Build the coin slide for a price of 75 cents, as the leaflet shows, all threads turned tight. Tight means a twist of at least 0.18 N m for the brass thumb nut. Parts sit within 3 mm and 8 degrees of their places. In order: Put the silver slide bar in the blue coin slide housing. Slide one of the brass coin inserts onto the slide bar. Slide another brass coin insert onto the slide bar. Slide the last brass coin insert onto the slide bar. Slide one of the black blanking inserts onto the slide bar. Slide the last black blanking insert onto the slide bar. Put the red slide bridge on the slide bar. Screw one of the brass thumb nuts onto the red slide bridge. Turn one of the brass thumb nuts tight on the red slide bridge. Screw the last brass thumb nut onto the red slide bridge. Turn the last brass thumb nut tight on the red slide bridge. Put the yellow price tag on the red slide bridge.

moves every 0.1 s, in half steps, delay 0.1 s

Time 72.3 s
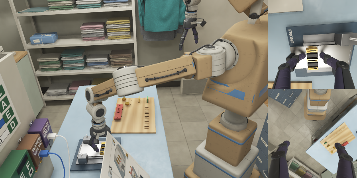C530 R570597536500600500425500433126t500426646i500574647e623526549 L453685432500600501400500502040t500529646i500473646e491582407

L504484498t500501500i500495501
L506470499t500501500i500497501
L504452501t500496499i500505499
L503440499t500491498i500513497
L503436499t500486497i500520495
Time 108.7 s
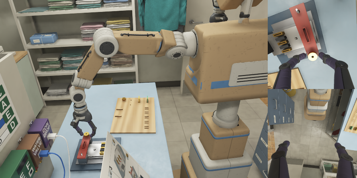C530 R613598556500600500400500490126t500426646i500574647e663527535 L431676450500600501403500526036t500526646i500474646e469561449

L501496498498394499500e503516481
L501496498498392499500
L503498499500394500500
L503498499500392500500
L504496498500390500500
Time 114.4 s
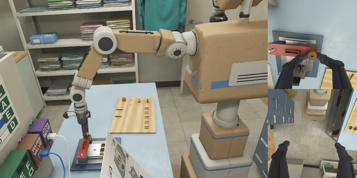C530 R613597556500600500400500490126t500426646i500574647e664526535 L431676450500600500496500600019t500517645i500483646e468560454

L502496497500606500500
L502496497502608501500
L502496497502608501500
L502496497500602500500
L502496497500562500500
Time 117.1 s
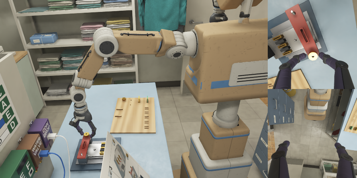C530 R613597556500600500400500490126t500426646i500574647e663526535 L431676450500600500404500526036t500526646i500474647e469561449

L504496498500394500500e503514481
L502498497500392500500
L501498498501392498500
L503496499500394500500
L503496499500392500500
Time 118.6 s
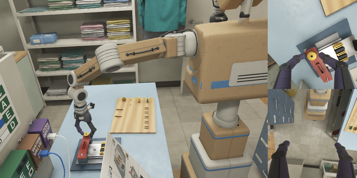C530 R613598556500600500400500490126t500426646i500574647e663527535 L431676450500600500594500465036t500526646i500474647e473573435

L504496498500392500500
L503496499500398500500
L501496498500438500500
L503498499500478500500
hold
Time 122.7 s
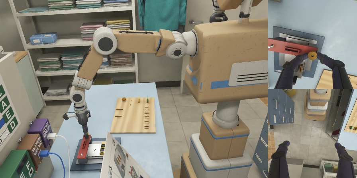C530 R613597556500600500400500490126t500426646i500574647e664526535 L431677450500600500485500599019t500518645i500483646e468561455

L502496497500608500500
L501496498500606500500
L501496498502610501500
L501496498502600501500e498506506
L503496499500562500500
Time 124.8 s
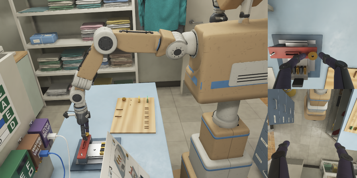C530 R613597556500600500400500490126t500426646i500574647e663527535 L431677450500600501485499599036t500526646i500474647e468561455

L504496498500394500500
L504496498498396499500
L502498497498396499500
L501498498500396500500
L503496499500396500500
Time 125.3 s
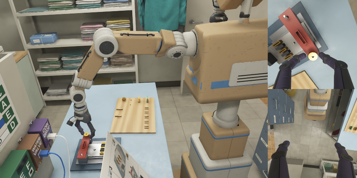C530 R613597555500600500400500490126t500426646i500574647e663527535 L431677450500600500414500551036t500526646i500474647e469561450

L503496499500398500500
L502496497500396500500
L501496498500396500500
L503496499500396500500
L503498499500398500500
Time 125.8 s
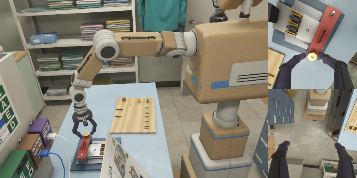C530 R613597555500600500400500490126t500426646i500574647e663527535 L430677450500600500415500448036t500526646i500474647e470563446

L503498499500398500500
L501496498500396500500e503518485
L502496497500404500500
L504496498500438500500
hold
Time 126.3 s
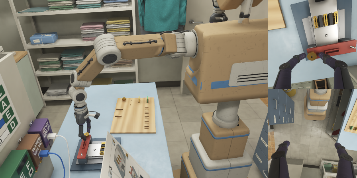C530 R613598556500600500400500490126t500426646i500574647e663527535 L430677450500600500484500401036t500526646i500474647e471566441

hold
L503498499501500498500
hold
hold
L500496500t500494500i500505500
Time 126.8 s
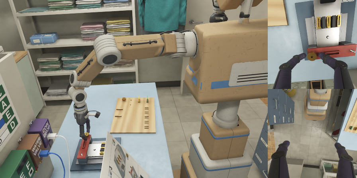C530 R613597556500600500400500490126t500426646i500574647e663527535 L431677450500600500493500400036t500526646i500474647e471566441

L499496502500502500500
L500496500499504502500t500494500i500505500
L501496498499506502500t500494500i500505500
L501496498500508500500t500494500i500505500
L503496499500514500500t500499499i500505500
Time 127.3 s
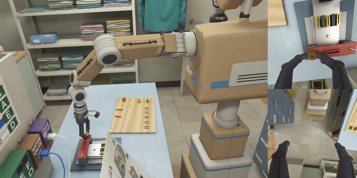C530 R613598556500600500400500490126t500426646i500574647e663527535 L430677450500600500490500401023t500519647i500480647e471566442

L503496499502532501500t500493497i500508497
L503496499502552501500t500482492i500523490
L503496499500574500500t500472487i500535481
L503496499500590500500t500471485i500538478
L503496499500598500500
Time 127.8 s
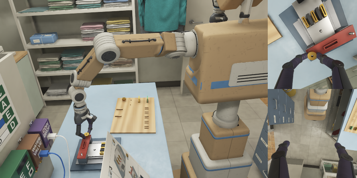C530 R613597555500600500400500490126t500426646i500574647e663527535 L430677450500600500445500416019t500517646i500482646e470565443

L503496499500602500500i500539478
L503496499500602500500
L504496498502602501500t500473486e498496511
L504496498502602501500
L502496497500596500500
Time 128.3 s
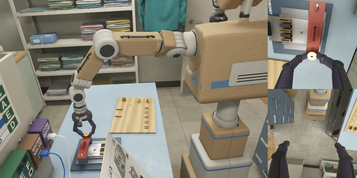C530 R613597556500600500400500490126t500426646i500574647e664527535 L430677450500600501400500497019t500517646i500482646e469563448

L502496497499560502500
hold
hold
hold
L502496497500500500500
hold
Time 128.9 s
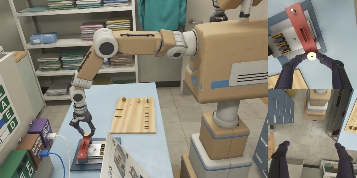C530 R613597556500600500400500490126t500426646i500574647e664526535 L430677450500600500405500532019t500517646i500482646e469562450

hold
L502494497500538500500
L502494497500572500500
L502496497500554500500
L502496497502520501500
hold
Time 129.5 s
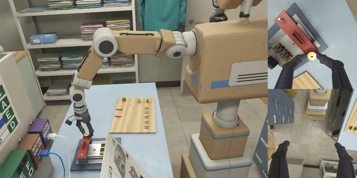C530 R613598556500600500400500490126t500426646i500574647e664526535 L430677450501600500421501561019t500517646i500482646e469562452

hold
hold
L501496496499540502500
L501496496499572502500
L499494494499552502500
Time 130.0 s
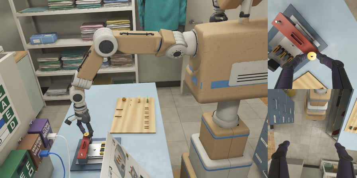C530 R613597556500600500400500490126t500426646i500574647e664526535 L431677451501600501429500571018t500516646i500482646e469561452

L496494492499522502500
hold
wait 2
Lt500486494i500521491
Lt500499500i500501500
Lt500502500i500498500
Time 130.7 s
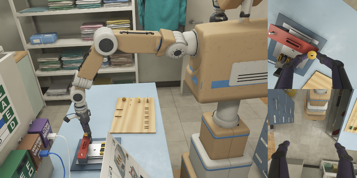C530 R613598556500600500400500490126t500426646i500574647e663526535 L431677451501600500448500585019t500517646i500482646e468561453

Lt500504500i500496500
Lt500508499i500492499
Lt500509500i500492500
Lt500507500i500495500
Lt500502500
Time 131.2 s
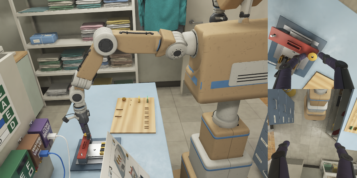C530 R613597555500600500400500490126t500426646i500574647e663526535 L430677450500600500448500586034t500525646i500475646e468561453

L503488499500498500500
L503470502500496500500
L508462513500488500500
L518466531500476500500
L524476547500468500500
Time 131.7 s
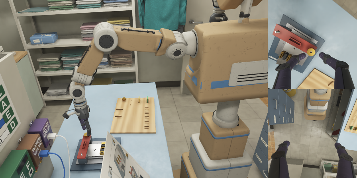C530 R613597555500600500400500490126t500426646i500574647e663526535 L431672451500600500444500583038t500528646i500473646e469557453

L526484555501464498500
L526490555501464498500e502498497
L528494559500464500500
L528496559500464500500
L528498559500464500500
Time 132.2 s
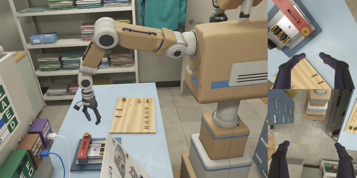C530 R613598556500600500400500490126t500426646i500574647e663527535 L437669466500600500421500561038t500528646i500473646e471553452

L529498558500464500500
L529496558500464500500
L528496559500464500500
L526498558501464498500
L529498558501464498500
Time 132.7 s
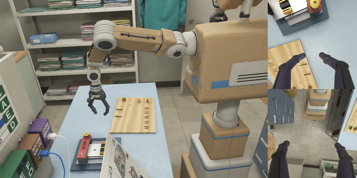C530 R613597556500600500400500490126t500426646i500574647e663526535 L444668483500600500405500530038t500528646i500473646e469556454

L527496557500464500500
L528496559500462500500
L528496559500464500500
L527498557500464500500
L527498557500464500500
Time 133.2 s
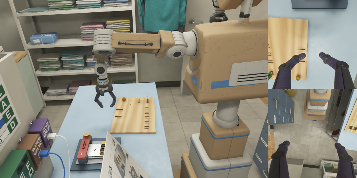C530 R613597556500600500400500490126t500426646i500574647e663526535 L451668499500600500400500496038t500528646i500473646e467564459

L529496558500464500500
L529496558500464500500
L529498558500464500500
L529498558500464500500
L529496558500464500500
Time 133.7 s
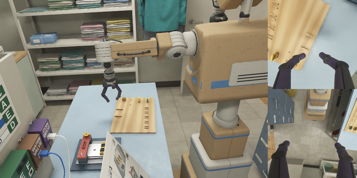C530 R613597556500600500400500490126t500426646i500574647e663526535 L459668517501600500409501459038t500527646i500473646e466577467

L527498557499464502500e509540554
L527498557499464502500e511522560
L528496559502464501500e511512563
L529498558502464501500e513506564
L527502557500464500500e517506564
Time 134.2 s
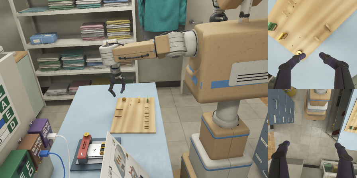C530 R613597556500600500400500490126t500426646i500574647e663526535 L466669534500600500428500430038t500527646i500473646e468586482

L526510555500464500500e521506559
L526520551502464501500e522510558
L522532543502466501500e522510553
L516542530500470500500e523514542
L511542517502478501500
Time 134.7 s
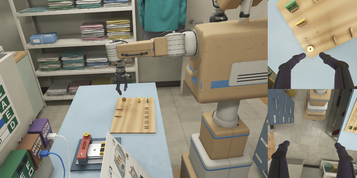C530 R613597556500600500400500490126t500426646i500574647e663526535 L472675548501600500455500411038t500527646i500473646e473587497

L505538503
L503524499
L502508497
hold
hold
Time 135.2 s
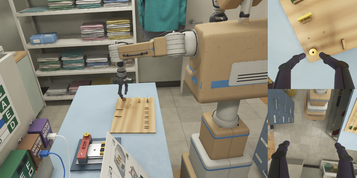C530 R613597556500600500400500490126t500426646i500574647e663526535 L472683549500600500461500408038t500527646i500473646e476591500

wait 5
L505496496
hold
L502496497
hold
L502498497
L501504496
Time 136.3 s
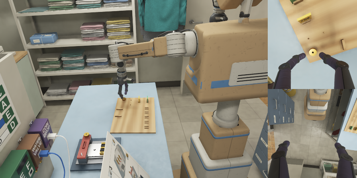C530 R613597556500600500400500490126t500426646i500574647e663526535 L473683549500600501461501408038t500527646i500473646e476591500

L499512494
L502516494
L502518497
L503516499
L504514498
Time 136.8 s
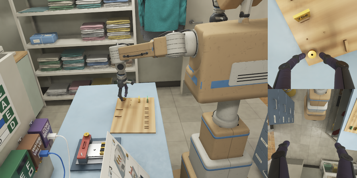C530 R613597556500600500400500490126t500426646i500574647e663526535 L472687548500600500461500408038t500527646i500473646e476593500

L502508497
hold
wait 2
Lt500496500i500505500
hold
Lt500496500
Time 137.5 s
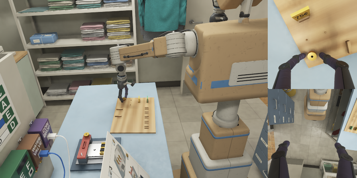C530 R613597556500600500400500490126t500426646i500574647e663526535 L472689548500600501461501408037t500527646i500474646e477594501

Lt500496500i500505500
Lt500496500i500505500
Lt500496500
Lt500496500i500505500
Lt500496499i500507498
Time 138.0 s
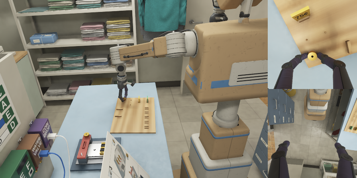C530 R613597556500600500400500490126t500426646i500574647e663526535 L472689548500600501461501408024t500520646i500480647e477594501

Lt500486494i500522490
Lt500476489i500535481
L502486497500498500500t500474487i500538478
L502470497500494500500t500474487
L501454488500484500500
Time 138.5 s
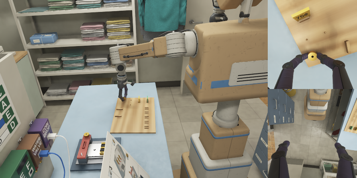C530 R613597556500600500400500490126t500426646i500574647e663526535 L472688548500600500462500407019t500518645i500483646e477594501

L496446473500474500500
L488448456500466500500
L484462441498462499500
L481476432498460499500
L479486426500460500500
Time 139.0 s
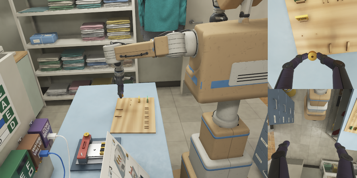C530 R613597555500600500400500490126t500426646i500574647e663526535 L469677538500600500490500401019t500518645i500483646e471588490

L481490427500462500500
L481488427498462499500
L478488428498462499500
L478488428500462500500
L479488426501462498500
